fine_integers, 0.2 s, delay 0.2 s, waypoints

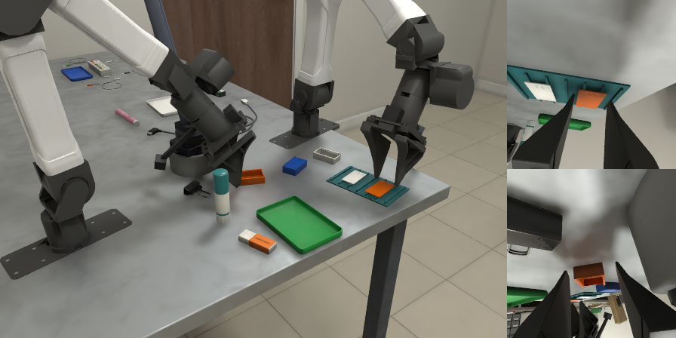R 110 16 15, 32 52 -79, -85 52 0, 57. L 341 211 24, 3 -57 -82, 100 1 2, 40. Camera 684 -465 440, -64 60 -48, 69 72 -2
10980,1553,1509,-12386,22133,4219,5700,34112,21061,2371,18606,18659,-5621,4000

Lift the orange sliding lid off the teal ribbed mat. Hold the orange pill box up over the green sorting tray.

10981,1555,1509,-12330,22081,4337,5710,34133,21056,1888,18648,18755,-5779,4000
